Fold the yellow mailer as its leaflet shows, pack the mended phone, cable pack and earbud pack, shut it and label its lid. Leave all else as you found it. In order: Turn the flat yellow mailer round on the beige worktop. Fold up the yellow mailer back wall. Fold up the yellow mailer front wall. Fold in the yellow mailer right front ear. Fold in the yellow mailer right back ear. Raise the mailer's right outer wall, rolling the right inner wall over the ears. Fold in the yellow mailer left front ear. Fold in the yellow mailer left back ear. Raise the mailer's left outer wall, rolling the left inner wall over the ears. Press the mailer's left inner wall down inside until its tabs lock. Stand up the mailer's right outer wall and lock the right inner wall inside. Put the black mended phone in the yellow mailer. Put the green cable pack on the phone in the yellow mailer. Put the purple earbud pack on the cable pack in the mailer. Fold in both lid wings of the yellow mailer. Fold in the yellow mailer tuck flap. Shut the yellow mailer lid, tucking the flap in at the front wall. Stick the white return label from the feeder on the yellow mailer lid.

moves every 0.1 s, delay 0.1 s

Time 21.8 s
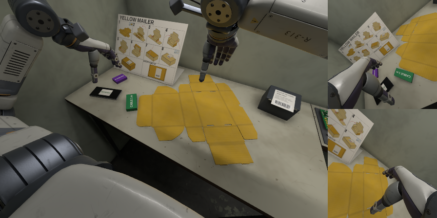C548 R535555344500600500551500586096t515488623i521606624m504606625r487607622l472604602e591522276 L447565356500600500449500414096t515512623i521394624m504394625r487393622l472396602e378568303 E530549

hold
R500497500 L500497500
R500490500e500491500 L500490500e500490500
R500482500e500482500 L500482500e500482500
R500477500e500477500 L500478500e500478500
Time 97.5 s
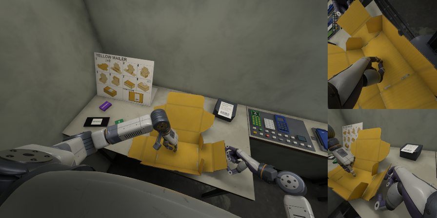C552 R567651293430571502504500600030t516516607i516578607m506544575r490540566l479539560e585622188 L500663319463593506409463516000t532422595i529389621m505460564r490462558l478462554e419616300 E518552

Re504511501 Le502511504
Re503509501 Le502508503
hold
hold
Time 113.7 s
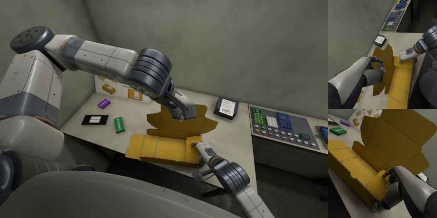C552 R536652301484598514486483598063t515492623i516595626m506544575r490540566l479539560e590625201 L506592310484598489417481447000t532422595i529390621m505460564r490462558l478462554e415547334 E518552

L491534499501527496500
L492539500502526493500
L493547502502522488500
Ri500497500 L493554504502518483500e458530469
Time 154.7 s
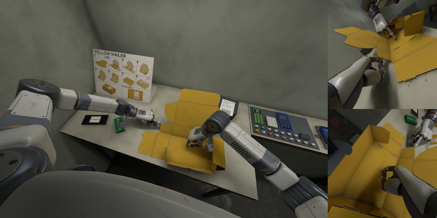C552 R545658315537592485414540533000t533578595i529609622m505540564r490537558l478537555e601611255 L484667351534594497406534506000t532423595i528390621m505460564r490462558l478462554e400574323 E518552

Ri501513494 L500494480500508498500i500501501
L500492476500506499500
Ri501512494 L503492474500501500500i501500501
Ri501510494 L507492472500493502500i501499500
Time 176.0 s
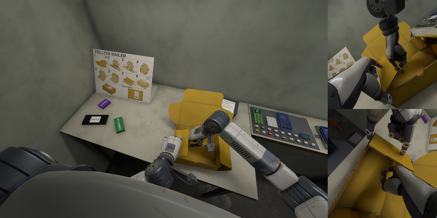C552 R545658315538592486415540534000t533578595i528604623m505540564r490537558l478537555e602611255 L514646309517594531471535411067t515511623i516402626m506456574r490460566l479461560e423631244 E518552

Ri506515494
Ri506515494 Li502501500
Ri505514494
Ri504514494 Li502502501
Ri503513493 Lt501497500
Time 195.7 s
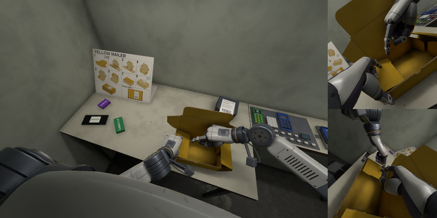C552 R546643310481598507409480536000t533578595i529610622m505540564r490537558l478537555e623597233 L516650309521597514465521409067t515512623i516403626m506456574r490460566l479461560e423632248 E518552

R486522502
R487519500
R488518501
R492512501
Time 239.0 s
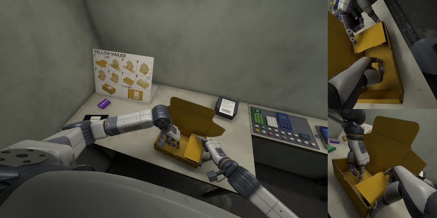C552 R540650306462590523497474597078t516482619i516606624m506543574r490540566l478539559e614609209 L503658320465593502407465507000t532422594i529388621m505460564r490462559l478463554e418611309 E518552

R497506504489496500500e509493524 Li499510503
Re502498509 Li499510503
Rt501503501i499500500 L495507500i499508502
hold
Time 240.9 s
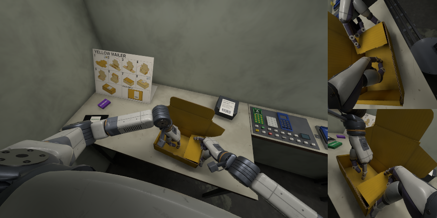C552 R540651306461591513493483598077t514482619i515605623m505543574r490540566l478539559e617607215 L503659320465594502407465506000t532422594i529390621m505460564r490462559l478463554e418611308 E518552

Ri500498501 Li500509503
Ri500497501
Ri500495502
Ri500495501m501500500
Ri500495501
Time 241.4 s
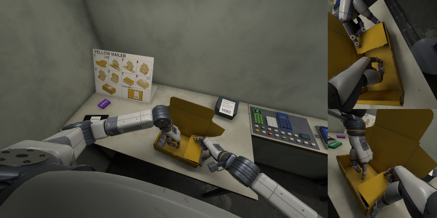C552 R540651306461591513493483598076t514482619i515603624m505543574r490540566l478539559e617607215 L503659320465594502407465506000t532422594i529390621m505460564r490462559l478463554e418611308 E518552

hold
Ri501497501
Rt501501501
Ri500496501
Li500509502
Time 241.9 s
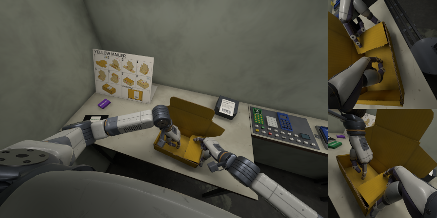C552 R540651306461591513493483598074t514482620i516598626m506543574r490540566l478539559e617607215 L503659320465594502407465506000t532422594i529390621m505460564r490462559l478463554e418611308 E518552

hold
Rt501501500
Ri500498500
Rm500501501 Li499510503
hold
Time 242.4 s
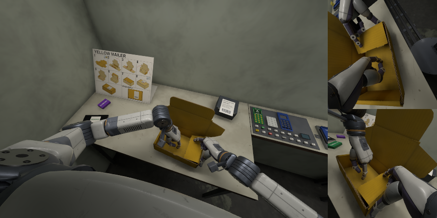C552 R540651306461591513493483598073t515482620i516596626m506543574r490540566l478539559e617607215 L503659320465593502407464506000t532422594i529390621m505460564r490462559l478463554e418611308 E518552

Li499511503
Ri499498501
Li500511504
Li500509503
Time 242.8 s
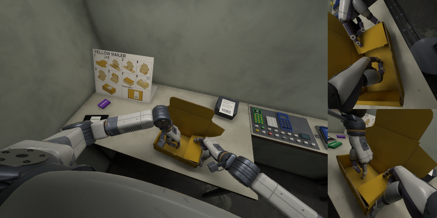C552 R540651306461591513493483598072t515482619i515595626m506544575r490540566l478539559e617607215 L503659320464593502407464507000t532422594i528396622m505460564r490462559l478463554e418611309 E518552

hold
Ri500499500m500499500 Li499504501
Li499503501
Ri500501500 Li499499500
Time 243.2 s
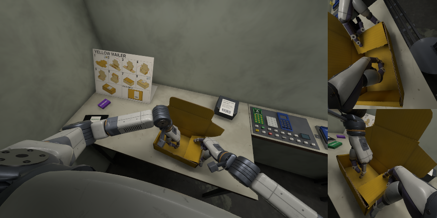C552 R540651306461591513493483598072t515482619i515595626m506543574r490540566l478539559e617607215 L503659320464593502407464507000t532422594i528401624m505460564r490462559l478463554e418611309 E518552

Li500497500
Rt500501500 Li500495499
Ri500501499m499500500 Li500493499
Ri500502499 Li500492498
Ri500503499 Li501490498
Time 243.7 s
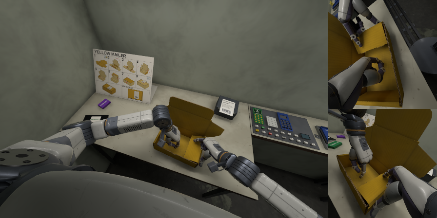C552 R540651306461591513493483598072t514482619i515596626m506543574r490540566l478539559e617607215 L503659320464593502407464507000t532422594i528400624m505460564r490462559l478463554e418611309 E518552

Rt500501501i500507499 Li501489497
Ri500508498 L498506501500500503500i501487496
L499501501500503498500i501486495
L501494502499506491500i501485495
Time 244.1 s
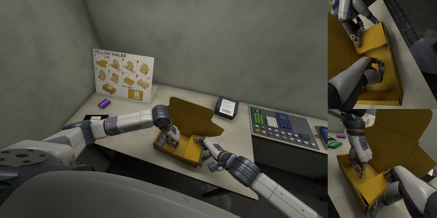C552 R540651306461591513493483598076t514483620i515604624m505543574r490540566l478539559e617607215 L502659320466594503407465509000t532422594i528393623m505460564r490462559l478463554e417610308 E518552

Rm501501501 L504487503498508484500i501491496
R500501500 L505484504497508481500i500502500
Rt501502501 L506487504496508479500i500505502
Rt501503503 L509490506495508477500i500505502
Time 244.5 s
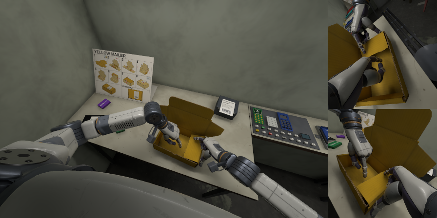C552 R540651306461591513493483598076t514483620i515606624m506544574r490540566l478539559e617607215 L505653321490600501403490521000t532422594i529388620m505460564r490462559l478463554e409608306 E518552

Rt501504503 L512493506495507478500
Rt501504502m500500501 L514495505495506481500
Rt500502501 L517497500497504487500
L519498497498502492500
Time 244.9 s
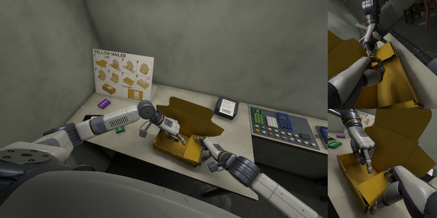C552 R540651306461591513493483598072t515487623i515606624m506544574r490540566l478539559e617607215 L512651322517598495406517529000t532422594i529390621m505460564r490462559l478463554e408609303 E518552

L519500494
L518502492
L514504493
L509506496
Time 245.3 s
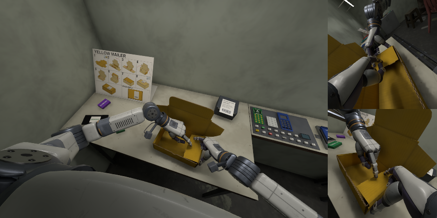C552 R540651306461591513493483598072t515488623i515606624m506544574r490540566l478539559e617607215 L519651319519598493407520529000t532422594i529390621m505460564r490462559l478463554e412612303 E518552

L505509498
L503511498
Rm499500501 L502511498
L502511499
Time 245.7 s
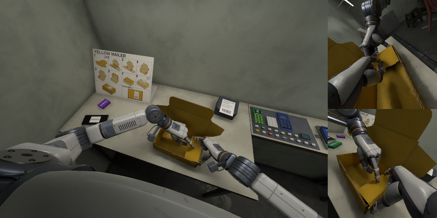C552 R540651306461591513493484598072t515488623i515606624m506544574r490540566l478539559e617607215 L521655318519598493407520529000t532422594i529390621m505460564r490462559l478463554e414614302 E518552

R501498499505503500500 L501508500
R502494496511506500500t501500500 L501504500
R503492494515509500500
R504492494514511500500m501500500
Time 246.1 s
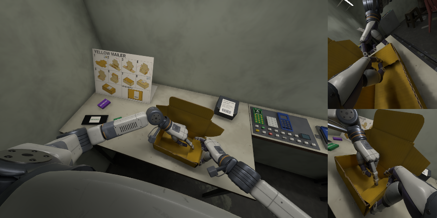C552 R541649305463589526500472596072t515488623i515606624m506544575r490540566l478539559e613609206 L521657318519598493407521529000t532422594i529390621m505460564r490462559l478463554e415614301 E518552

R505494495512513500500m501500499
R506495496509515500500
R507498497505516501500
R507499497502517501500
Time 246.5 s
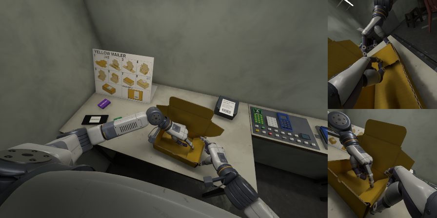C552 R544647304470584544519460590073t515487623i515606624m506544574r490540566l478539559e599616191 L521657318519598493407521529000t532422594i529390622m505460564r490462559l478463554e415614302 E518552

R507501498499517502500t501501500e467513483
R507503498497515504500e474511490 Li500500499
R506505501494511507500e488507499
R505507502491507509500t501501501
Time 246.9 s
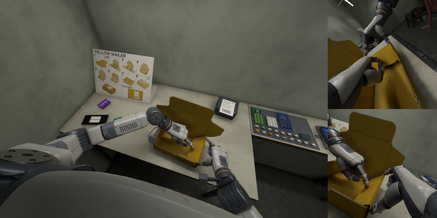C552 R547648303474585547539465585072t515488623i515606624m506544574r490540566l478539559e589620187 L521657318519598493407521529000t532422594i529390621m505460564r490462559l478463554e415614302 E518552

R505508504488503510500 Li500501500
R504509504486501510500t501502501 Li500499500
R503509503485499509500
R502510503486498507500
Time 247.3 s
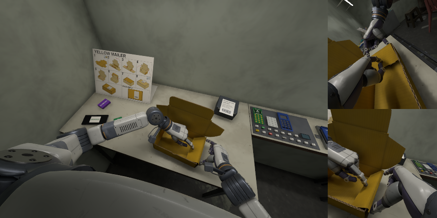C552 R548652304463588531545487588071t515488623i515606624m506544574r490540566l478539559e595620194 L521657318519598493407520529000t532422594i529390621m505460564r490462559l478463554e415614302 E518552

R502511502489498505500 Li499501501
R501513501493498504500t500499500
R501515500496499502500
R501515500
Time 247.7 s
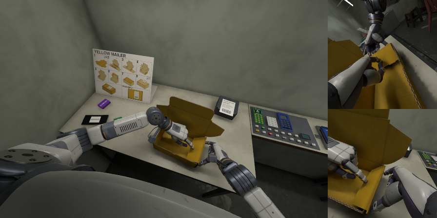C552 R548656304458588521543500590071t516488623i515606624m506544574r490540566l478539559e598619198 L521657318519598493407520529000t532422594i528391622m505460564r490462559l478463554e415614302 E518552

R500511500
R500505500
Li500499500
Li501499500
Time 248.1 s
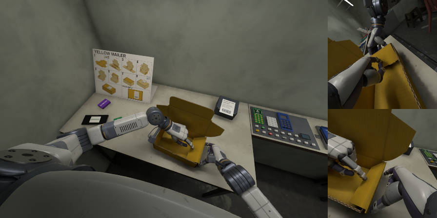C552 R548660304457588520543500590072t516488623i515606624m506544574r490540566l478539559e598620198 L521657318519598493407520529000t532422594i528391622m505460564r490462559l478463554e415614302 E518552

hold
hold
Li501499499
hold
Li500499499
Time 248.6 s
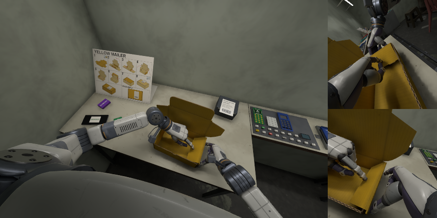C552 R548660304458588520543500590072t516488623i515606624m506544574r490540566l478539559e598620198 L521657318519598493406520529000t532422594i529390622m505460564r490462559l478463554e415614302 E518552

hold
Li500501500
hold
hold
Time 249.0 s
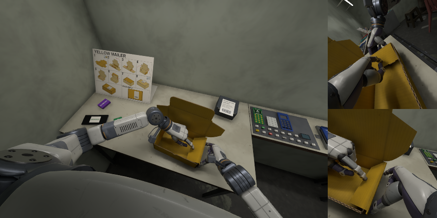C552 R548660304458588520543500590072t516488623i515606624m506544574r490540566l478539559e598620198 L521657318519598493407520529000t532422594i529390621m505460564r490462559l478463554e415614302 E518552

Li500501501
hold
hold
Li499500500
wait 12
Li501500500
hold
hold
hold
hold
hold
hold
hold
Li499500500
hold
hold
hold
hold
R499501501 L501506500500501500500
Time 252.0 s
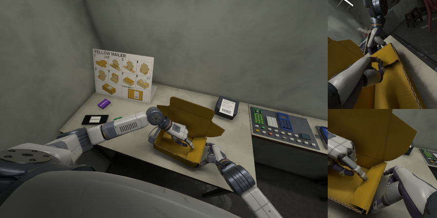C552 R548660304458588520543500590072t516488623i515606624m506544574r490540566l478539559e598620198 L521657318519598493407520529000t532422594i529390621m505460564r490462559l478463554e415614302 E518552

L501512499i500499500
R499501501500501500500 L502515498
R499501501 L503514498
L505512498
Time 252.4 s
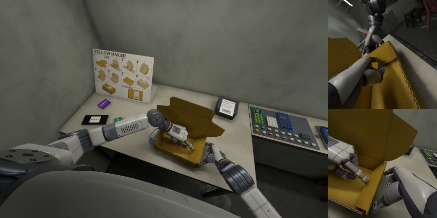C552 R548660305458588521544500590072t515488623i515606624m506544574r490540566l478539559e597620198 L522662318520598493407521530000t532422594i528389621m505460564r490462559l478463554e416616300 E518552

R499500501 L507510497501501500500
R498500501 L508507497i501500500
L508505496500500500500
R498501501 L507503497
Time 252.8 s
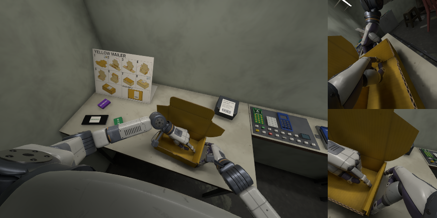C552 R547660305458588520544500590072t515488623i515606623m506544574r490540566l478539559e596621199 L525665316520598493407521531000t532422594i529390622m505460564r490462559l478463554e419617300 E518552

R498501501 L506502497
R498501502 L506500498i500499499
R499501503 L506500500
R501501507500499500500 L505500504500499500500i500499499
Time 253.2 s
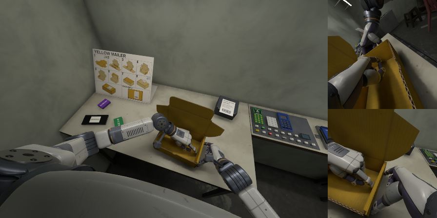C552 R547660306458588521544500590072t515488623i515606623m506544574r490540566l478539559e596621200 L527666316520598493407521530000t532422594i529392622m505460564r490462559l478463554e421618300 E518552

R503501512500498500500 L504500509500497500500i500498499
R505501516500497500500 L504500512500496500500
R505501517500496500500e510498519 L504500514500496500500
R505501517500496500500e510497519 L505500515500497500500
